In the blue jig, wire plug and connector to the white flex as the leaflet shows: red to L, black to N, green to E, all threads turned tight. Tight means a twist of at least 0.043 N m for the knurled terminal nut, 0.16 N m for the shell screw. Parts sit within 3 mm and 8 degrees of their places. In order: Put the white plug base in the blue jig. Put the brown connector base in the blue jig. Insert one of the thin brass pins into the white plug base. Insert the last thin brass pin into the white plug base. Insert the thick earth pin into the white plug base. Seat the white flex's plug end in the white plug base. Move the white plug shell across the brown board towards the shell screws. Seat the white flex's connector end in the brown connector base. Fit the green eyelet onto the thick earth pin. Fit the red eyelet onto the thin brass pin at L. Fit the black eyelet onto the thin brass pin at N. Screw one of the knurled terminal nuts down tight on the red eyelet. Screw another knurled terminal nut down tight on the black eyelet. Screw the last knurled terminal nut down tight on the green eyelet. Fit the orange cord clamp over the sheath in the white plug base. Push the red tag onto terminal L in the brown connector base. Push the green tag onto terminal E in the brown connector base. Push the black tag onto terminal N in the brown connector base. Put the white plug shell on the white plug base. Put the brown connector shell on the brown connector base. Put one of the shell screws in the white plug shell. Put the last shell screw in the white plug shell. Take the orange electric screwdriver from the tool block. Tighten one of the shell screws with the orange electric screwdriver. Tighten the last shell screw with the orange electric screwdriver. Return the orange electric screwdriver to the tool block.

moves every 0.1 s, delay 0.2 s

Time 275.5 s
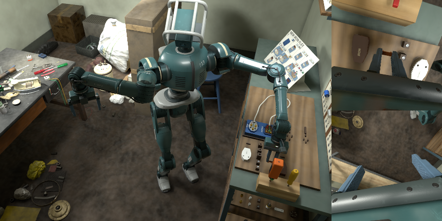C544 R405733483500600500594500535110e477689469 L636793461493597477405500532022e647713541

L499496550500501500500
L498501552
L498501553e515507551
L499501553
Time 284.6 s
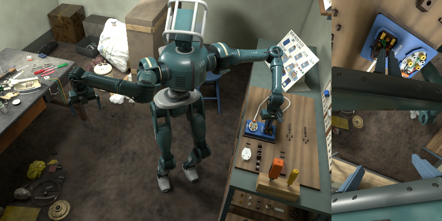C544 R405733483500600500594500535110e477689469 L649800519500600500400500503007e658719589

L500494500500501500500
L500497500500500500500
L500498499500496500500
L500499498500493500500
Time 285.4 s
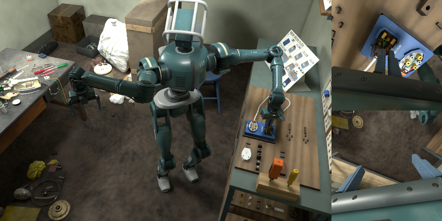C544 R405733483500600500594500535110e477689469 L649798519500600500400500497007e658719590

L500500500500499500500
L500502500500498500500
L501504500500498500500e500498499
L500505500e500498499
L500505500500499500500e500499499
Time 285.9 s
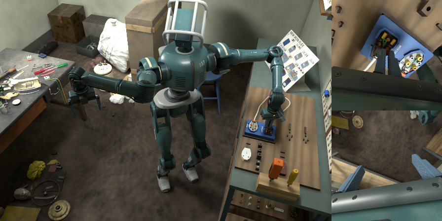C544 R405733483500600500594500535110e477689469 L649799519500600500400500495007e658719589

L500505500e501501498
L500505500e501501498
L500506500e501501498
L500507500e500501499
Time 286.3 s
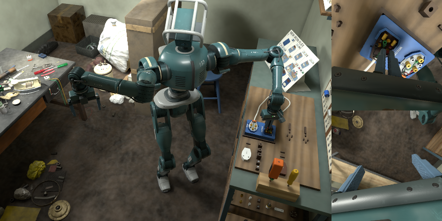C544 R405733483501600500594500535110e477688469 L649800519500600500400500494007e658719589

Le501501498
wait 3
L500508500
hold
hold
L500504500
L500501500500500500510
L500500500500500500504
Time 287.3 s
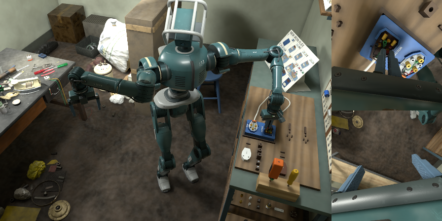C544 R405733483500600500594500535110e477689469 L649800519500600500400500494008e658719589

hold
hold
hold
hold
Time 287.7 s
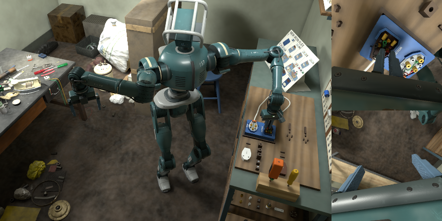C544 R405733483500600500594500535110e477688469 L649800519501600500400501494011e658719589

hold
hold
L500496500
L500492500
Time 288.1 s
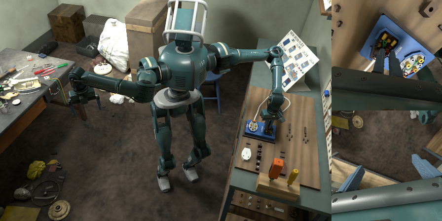C544 R405733483500600500594500535110e477688469 L649800519501600500400501494011e658719589

hold
L500498500
hold
L500500501500500501489
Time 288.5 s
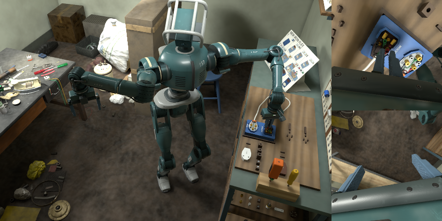C544 R405733483500600500594500535110e477688469 L649798519501600500400501494011e658718589

hold
hold
hold
hold
hold
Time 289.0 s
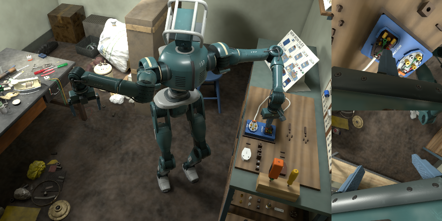C544 R405733483500600500594500535110e477688469 L649797519500600500400500494000e658719590

L500503500
L500505499
L500506500
L501508500
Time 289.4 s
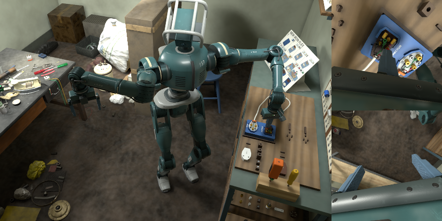C544 R405733483500600500594500535110e477688469 L649798519500600500400500494000e658719589

L501510500
L501512501
L501512501
L501512501501500500500
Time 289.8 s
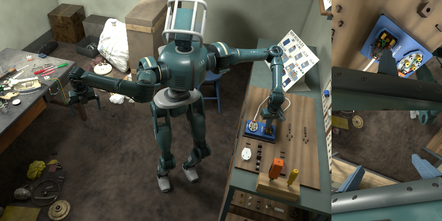C544 R404733483501600500594499535110e477688469 L649798519500600499400500494000e658719589

hold
hold
hold
hold
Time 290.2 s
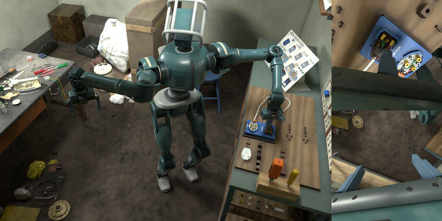C544 R404733483501600500594499535110e477689469 L649798518501600499400501494000e658719589

L501508502
L501504503
L501499502
L501495502500501500512
L498493504500508500500
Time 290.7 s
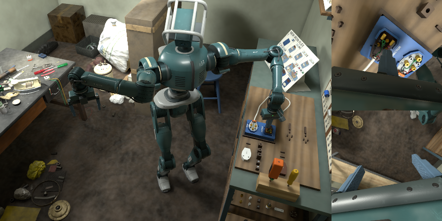C544 R405733483500600500594500535110e477689469 L649798519500600500400500494000e658719589

L495494507500515500500
L494497507500516500500
L495499506500514500500
L497500503500508500500
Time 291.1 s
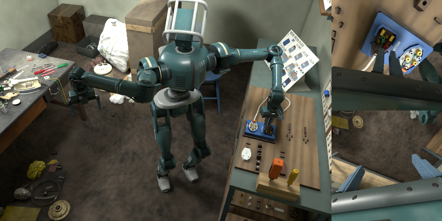C544 R405733483500600500594500535110e477688469 L647796521500600500401500511012e658719593

L499500501
hold
hold
L503500496500490500500
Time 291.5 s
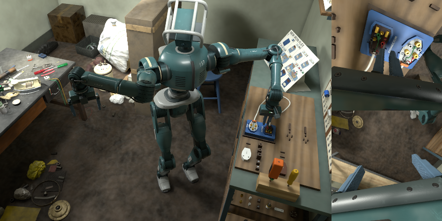C544 R405733483500600500594500535110e477688469 L647795522500600499402500518012e658719593

L505501492500481500500
L506502491500481500500
L505503493500485500500
L502502496500491500500
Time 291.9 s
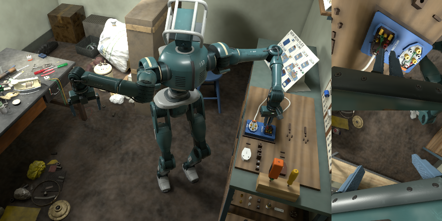C544 R405733483500600500594500535110e477688469 L649796519500600500400500496012e658719591

hold
hold
hold
Re500501500 L501502499500498500500e500496497
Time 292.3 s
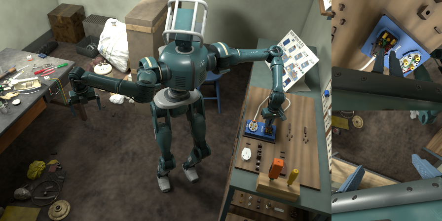C544 R405733483500600500594500535110e477688469 L649796518500600500400500490012e658719590

L501505498500495500500
L501505498
L500505500
hold
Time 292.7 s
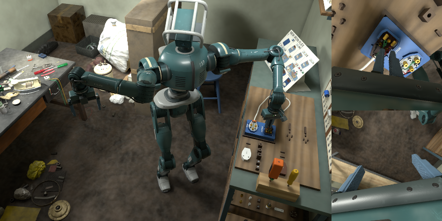C544 R405733483500600500594500535110e477689469 L649798518500600500401500486012e658718588

hold
hold
L500500500500500500488
hold
hold
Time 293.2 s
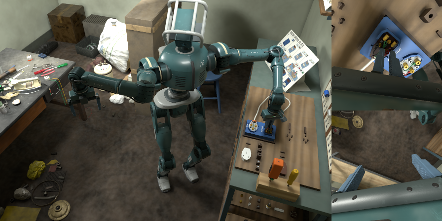C544 R405733483500600500594500535110e477689469 L649798518500600500401500486012e658718588

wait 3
L500499500
L501498500
L501498500
L500498501500502500500
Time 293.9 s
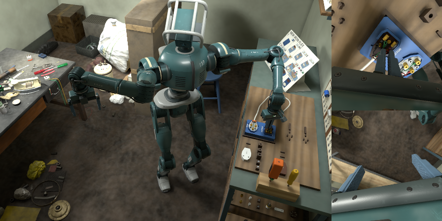C544 R405733483500600500594500535110e477689469 L649798518500600500401500486007e658718588

L500499502500505500500
L500500503500507500500
hold
hold
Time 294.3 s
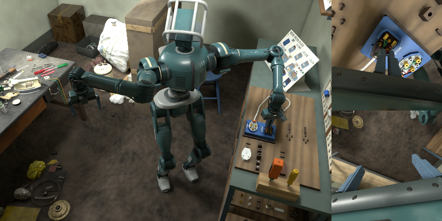C544 R405733483500600500594500535110e477689469 L650798519500600500400500490007e658718589

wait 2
L499501499
L499502498
L500503499
L500503500
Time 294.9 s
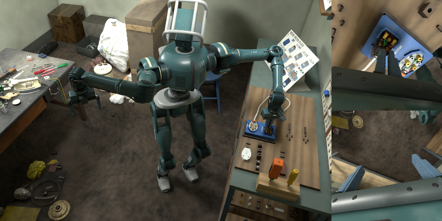C544 R405733483500600500594500535110e477689469 L649798519500600500400500493007e658718589

L500504501
L500505501
L500505501
L500507501
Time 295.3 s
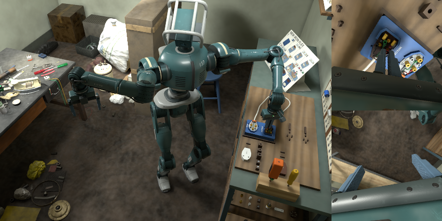C544 R405733483500600500594500535110e477689469 L649799519500600500400500493007e658718589

L500508501
L500508501
hold
hold
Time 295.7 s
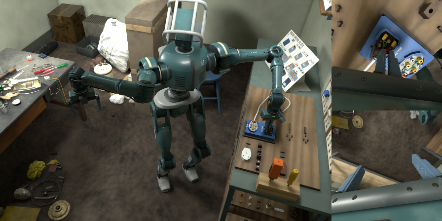C544 R405733483500600500594500535110e477689469 L649800519500600499400500493007e658719588

L500502501
L500500501501500500510
L500500501501500500504
hold
hold
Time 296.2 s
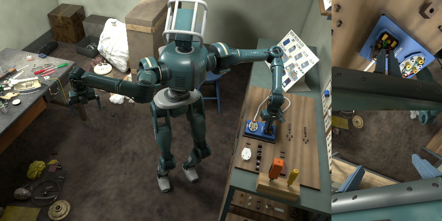C544 R405733483500600500594500535110e477689469 L649800519501600500400501493013e658719588

hold
hold
L501493499499498500500
L501487498499493498500
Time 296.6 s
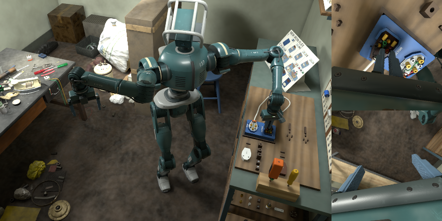C544 R405733483500600500594500535110e477689469 L649800519500600500400501493011e658719588

L502489497497479491500
L503495495495465485500
L504498494491458483500
L504499493488456482500
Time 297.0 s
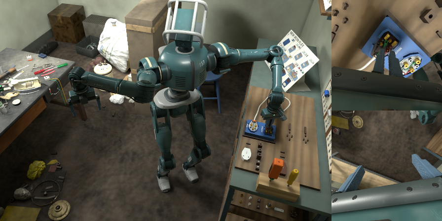C544 R405733483500600500594500535110e477689469 L650796518509600498404509472011e658718588

L504499493484456483500e500499484
L504499493481457483500e501499480
L505498494479460484500
L504500495480465486500
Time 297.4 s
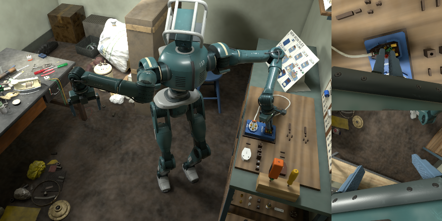C544 R405733483500600500594500535110e477689469 L652796515537593495444518419011e659718582

L503502496485476491500
L501503497491487495500
L501502499496495498500
hold
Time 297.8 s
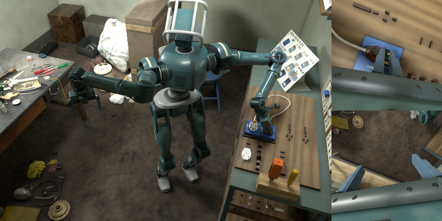C544 R405733483500600500594500535110e477689469 L653796513556583493485502401011e659721575

hold
L500500500500500500500
hold
L500501500
L500503501
L501506501
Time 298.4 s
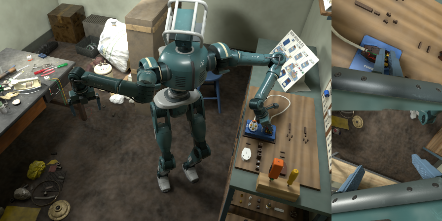C544 R405733483500600500594500535110e477689469 L654796513557582493488500401011e658721575

L501506500
L500505500
L499504500
L500504500
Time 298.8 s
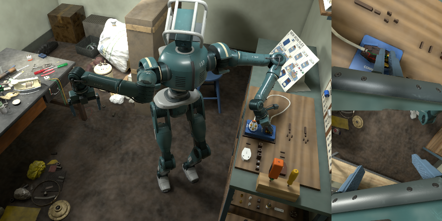C544 R405733483500600500594500535110e477689469 L654798513557582493488500401011e658722575

hold
L500501500
hold
hold
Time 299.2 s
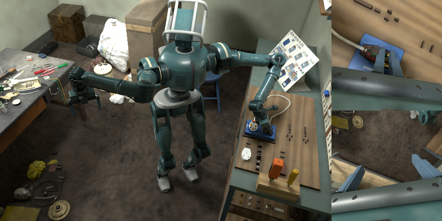C544 R405733483500600500594500535110e477689469 L654800513557582493488500401011e658722574

L500500500500500500489
hold
hold
hold
hold
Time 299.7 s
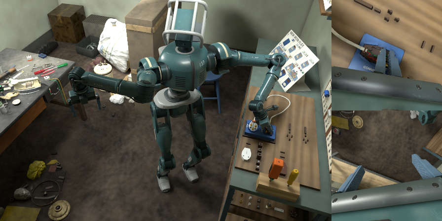C544 R405733483500600500594500535110e477689469 L654800513557582493488500401007e658722574

hold
L500498500
L500495500
L500493500
L500492500
L500494500
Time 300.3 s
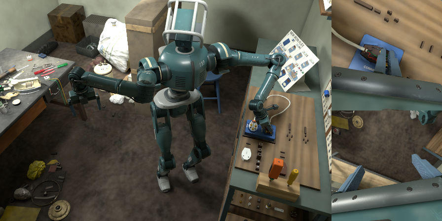C544 R405733483500600500594500535110e477689469 L654798513557582493488500401007e658721575

L500497500
L498499500
L496500499
L495500498
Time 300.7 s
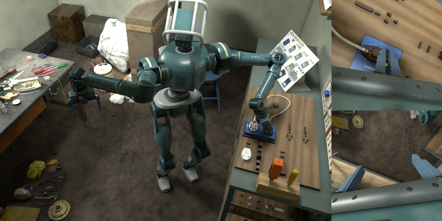C544 R405733483500600500594500535110e477689469 L653796513557582493488500401007e659721576

L495500498
hold
hold
hold
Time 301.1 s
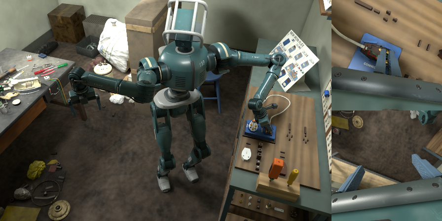C544 R405733483500600500594500535110e477689469 L652796513557582493488500401007e658721574

L499500499500510500500e501497508
L499500498500520500500
L500499498500527500500
L500499499500530500500
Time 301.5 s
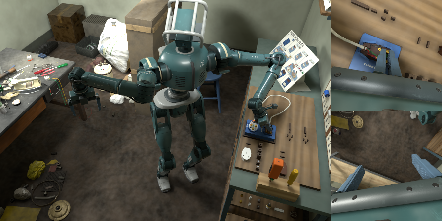C544 R405733483500600500594500535110e477689469 L651796512555582485474500403007e659720578

L500500499500529499500
L500500499499524499500
L499500499500514500500
L500500500500505500500
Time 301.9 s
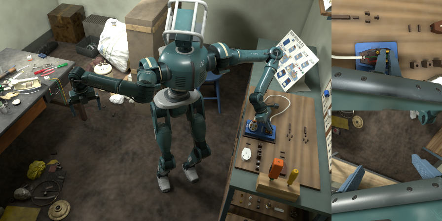C544 R405733483500600500594500535110e477689469 L651796512545582464438500422007e658721592

hold
L500500500
hold
L500502500
L500504500
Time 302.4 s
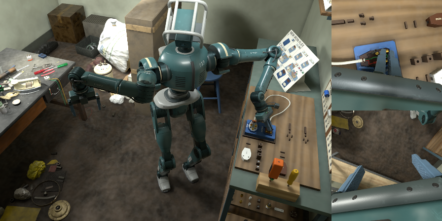C544 R405733483500600500594500535110e477689469 L651796512544582462434500424007e658721594

L500505500
L500505500
L500505500
L500506501
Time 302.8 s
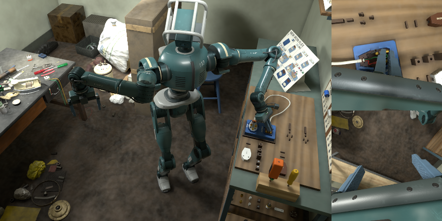C544 R405733483500600500594500535110e477689469 L651798512544582462435500424007e658721593

L500508501
L500509501
hold
hold
